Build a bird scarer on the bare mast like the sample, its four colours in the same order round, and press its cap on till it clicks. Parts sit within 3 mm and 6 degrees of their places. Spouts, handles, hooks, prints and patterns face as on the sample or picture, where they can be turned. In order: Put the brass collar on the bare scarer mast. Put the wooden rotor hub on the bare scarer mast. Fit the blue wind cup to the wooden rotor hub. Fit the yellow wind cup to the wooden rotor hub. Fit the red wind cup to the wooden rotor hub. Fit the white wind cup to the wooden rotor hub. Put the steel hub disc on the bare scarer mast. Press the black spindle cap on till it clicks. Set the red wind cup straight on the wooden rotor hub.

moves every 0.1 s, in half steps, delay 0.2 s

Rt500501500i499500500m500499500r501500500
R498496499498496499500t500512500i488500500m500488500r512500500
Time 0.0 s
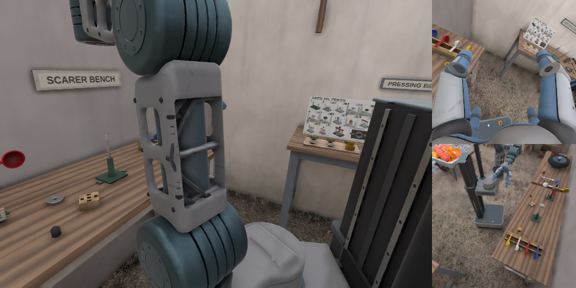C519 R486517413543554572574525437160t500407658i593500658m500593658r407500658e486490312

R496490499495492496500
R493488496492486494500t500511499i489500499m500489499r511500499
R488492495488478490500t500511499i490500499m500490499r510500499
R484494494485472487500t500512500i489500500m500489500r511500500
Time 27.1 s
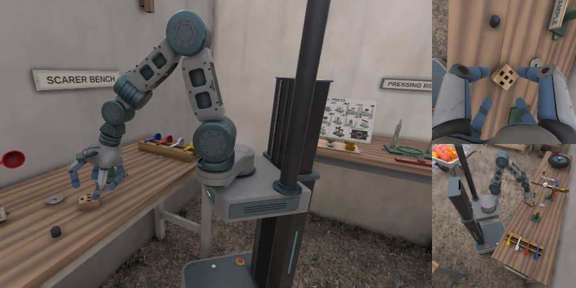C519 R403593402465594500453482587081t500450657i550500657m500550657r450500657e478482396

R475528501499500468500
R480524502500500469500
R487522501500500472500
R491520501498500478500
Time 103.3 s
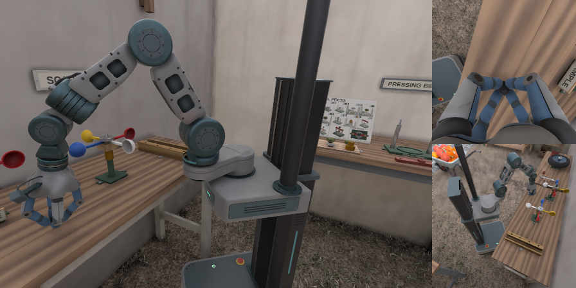C519 R394593370481598500433486573016t500483655i517500655m500518656r482500655e461486390

R499418573501488497500t500517490i471500482m500470481r529500481
R498426583499488498500t500518489i470500480m500469479r531500479
R499434589499488498500
R500438593502488499500i470499480
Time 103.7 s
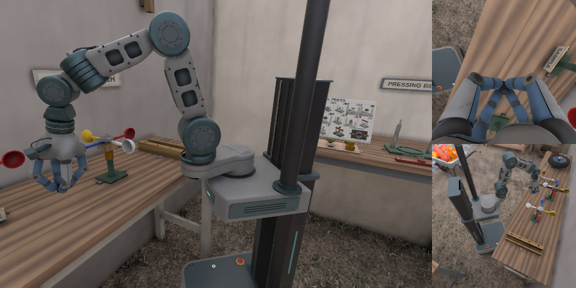C519 R394575384481598499427487567015t500483655i517500655m500517656r482500655e470481400

R500444598502488499500
R500450598501488497500
R497456602501490497500
R498460603500490500500
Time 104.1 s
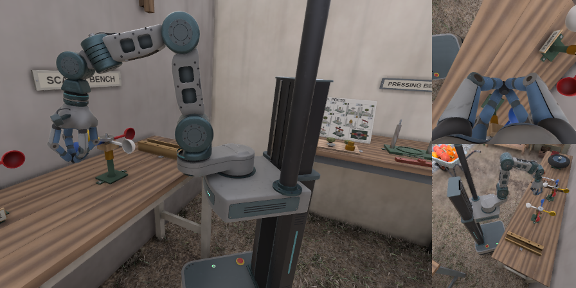C519 R394563405482598498421487560015t500483655i517500655m500517656r482500655e475479410

R499464605500488500500
R500468607499488498500
R499474608499486498500
R498482606500484500500
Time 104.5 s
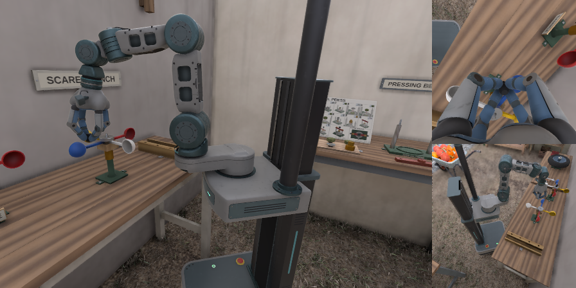C519 R394555427483598496416488553015t500483655i517500655m500517656r482500655e475479419

R500492593502484499500
R499504577502486499500
R498516548500490500500
R501522521t500517490i470499480r531499479
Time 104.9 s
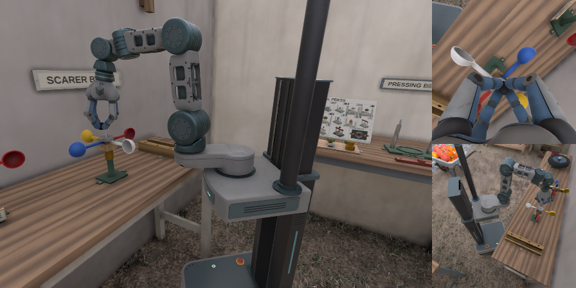C519 R394553448484599494410488542015t500483655i517500655m500517656r482500655e471479428

R501516506t500515492i473499483m499472482r528499482
Rt500511494i480498488m499478487r522498487
R500500500i480498488m499478487r522498487
Ri479498488m499478487r522498487
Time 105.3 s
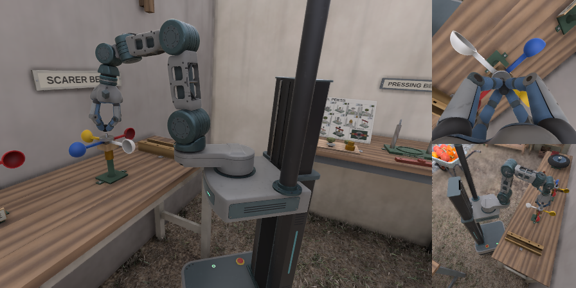C519 R394556451484598494409488541016t500483655i517500655m500517656r482500655e470479430

Ri479498488m499478487r522498487
Ri479498488m499478487r522498487
R500504500i479498488m499478487r522498487
R499510498i479498488m499478487r522498487
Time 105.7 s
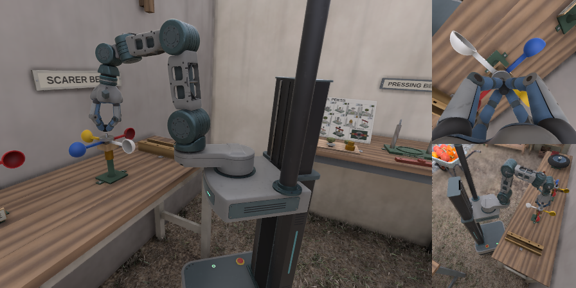C519 R394556450484598494409488541016t500482655i517500656m500517656r482500655e470479430

R499516498t500511495i479498488m499478487r522498487
R501520497500502500500i479498488m499478487r522498487
R500516500i479498488m499478487r522498487
Rt500512494i478498487m499477486r524498486
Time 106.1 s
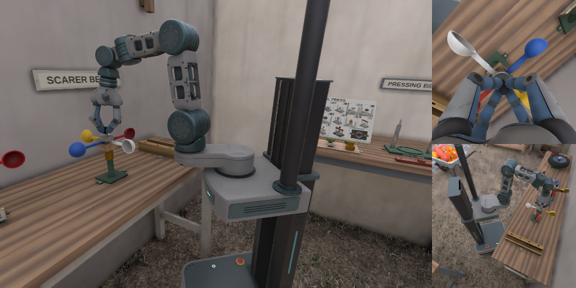C519 R394559450484598494410488541016t500482655i517500656m500517656r482500655e470479430

Rt500511494i479498488m499478487r522498487
Rt500512493i478497487m499477486r524498485
R499500498t500511494i479497488m499478487r522497486
R499504498t500512494i478497487m499476486r524497485
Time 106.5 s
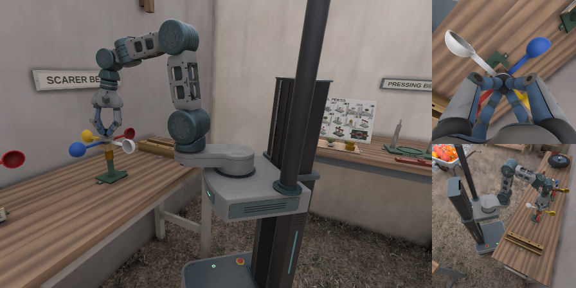C519 R394560450484599494410488541016t500482655i517500656m500517656r482500655e470480430

R499510498t500514492i475497484m499473483r527497482
R499516498t500516491i472497481m499470480r530497480
R499518498t500517490i470497480m499469479r531497479
R499524498i470497480m499469479r531497479
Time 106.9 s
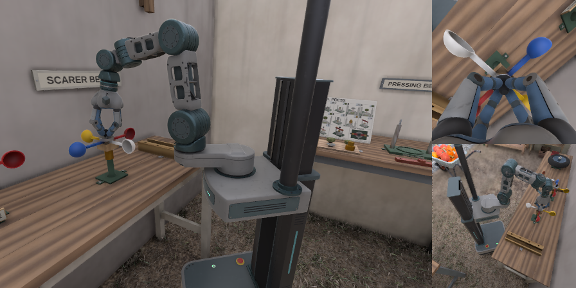C519 R394561450483598494410487541015t500483655i517500655m500517656r483500655e470480429

R497528499t500518489i470500479r530500480
R497530499
R497530499
hold
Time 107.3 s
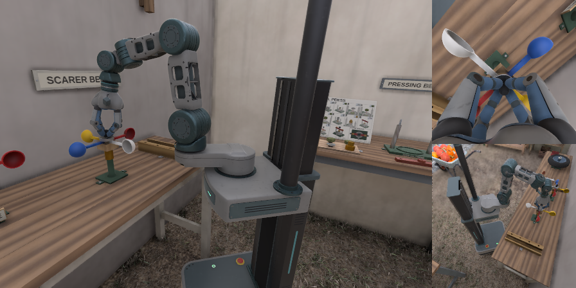C519 R394562450482598494410486541015t500483654i517500655m500517655r483500655e470479429

hold
R497520499
R497510499
R497502499
R499496498
R499494498
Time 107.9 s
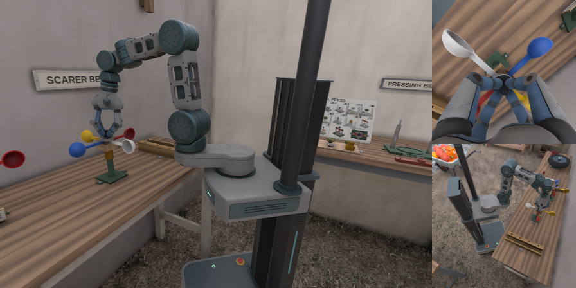C519 R394561450484598494410487541015t500483654i517500655m500517655r483500655e470480429

hold
hold
R499496498t500509495i484500491m500483491r516500491
R497498499t500500499i500500499m500500499r500500499
Rt500498500i502500500m500502500r498500500
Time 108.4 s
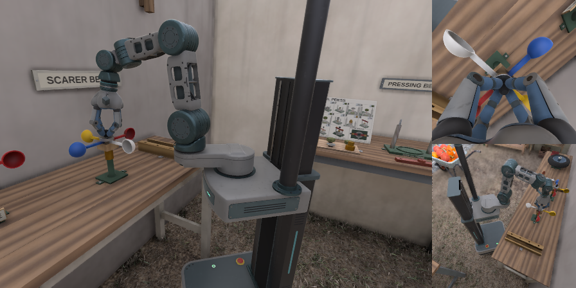C519 R394561450484599494410488541015t500483654i517500655m500517655r483500655e470480429

R499496498t500496500i504500500m500504500r496500500
R499482498t500491501i510500501m500510501r492500501
R502466499501500502500t500489502i511500501m500511501r489500501
R511450496507500508500t500493502i508500501
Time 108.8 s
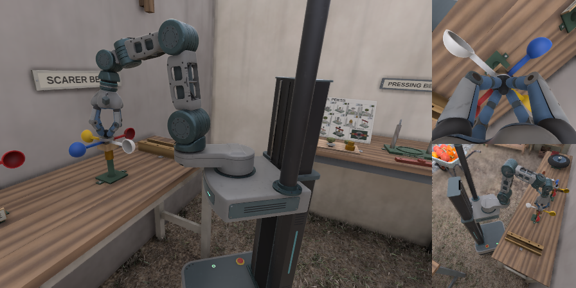C519 R394561450484598494410488541023t500479654i520500655m500521656r478500656e470479429

R524440490514502515500t500497502i505500501r495500501e560496453
R542446480518502519500t500499501m500502501
R552462474522502522500
R550480478522502522500t500499500
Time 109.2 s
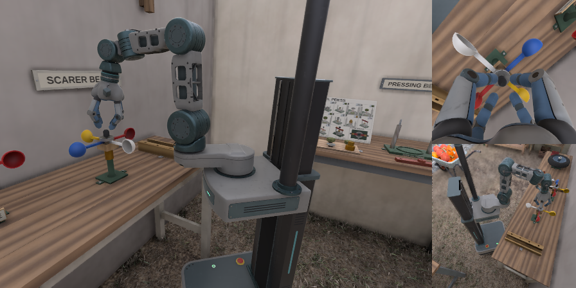C519 R397549449476597501411478541042t500470657i530500657m500531657r469500657e482479421

R541494483519502517500
R527500491513502511500
R514502496510502508500
R506502499
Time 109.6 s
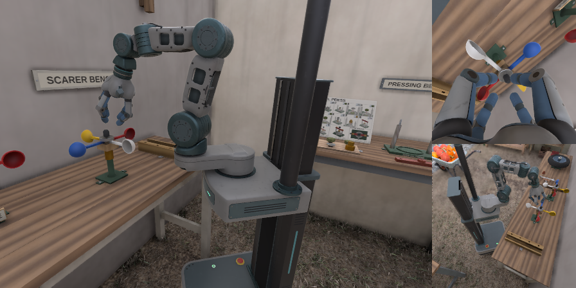C519 R407546445462591515417459537044t500469657i531500657m500531658r468500657e500482410

R501500497
R499500498
hold
hold
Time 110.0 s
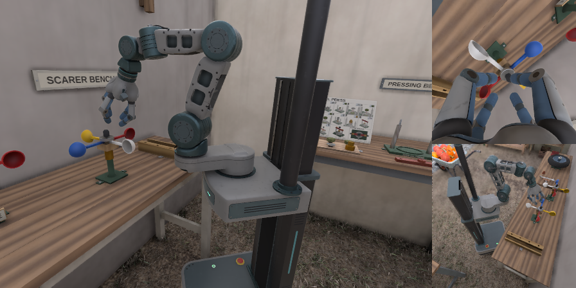C519 R408546444460590518418456537044t500469657i531500657m500531658r468500657e502483409

hold
R498494501497504499500t500504500i496500500m500496499r504500500
R498488504493508497500m500496499
R496488509490514494500t500500501i500500501m500499500r500500501
R495492515488520491500t500506498i491500497m500490497r509500497
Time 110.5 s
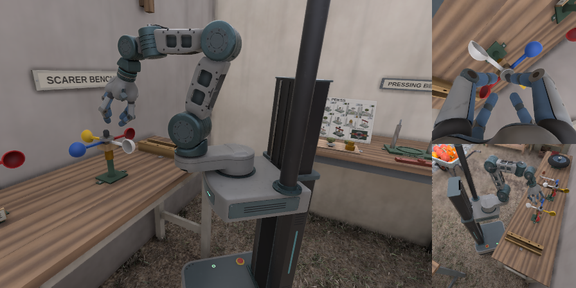C519 R408545444461590517418457539040t500471657i529500657m500530657r470500657e501483410

R491498520485526490500t500501500i499500500m500499500r501500500
R489502525484528489500t500507497i490500496m500491496r510500496
R488508530484528489500t500498501i503500502m500503502r498500502
R486514531486528488500i504500502r497500502
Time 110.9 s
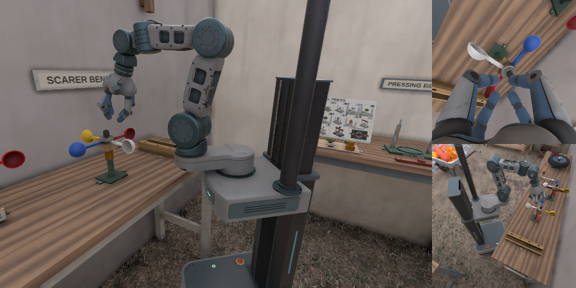C519 R406544447469594514424467555031t500474657i525500656m500525656r475500656e492480413

R487518533486530488500m500505502
R487522533486530488500
R487526533488530488500i501500500r499500500
R487528533490530487500
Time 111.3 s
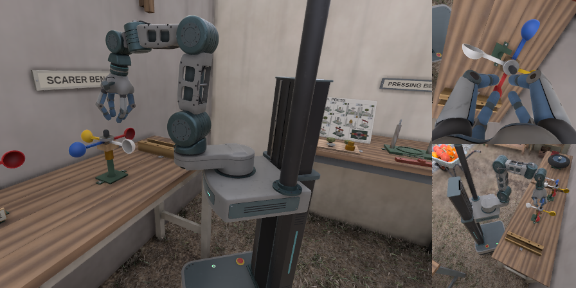C519 R404547454481598509436481574035t500473657i527500658m500527657r473500658e481479420

R487530529490530487500
R490532527490528487500
R492530521493526488500
R494528513496522489500
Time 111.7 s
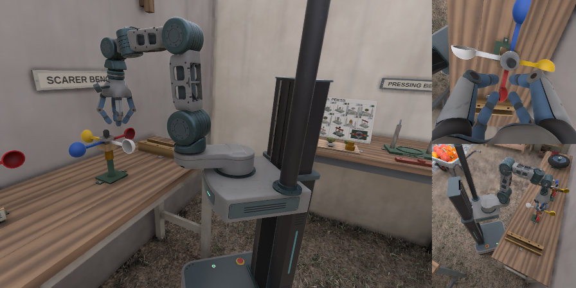C519 R401553461492600504453493588036t500473657i528500658m500527657r473500658e470480428

R497526507496514493500
R499522505498508497500
R500514504499504498500
hold
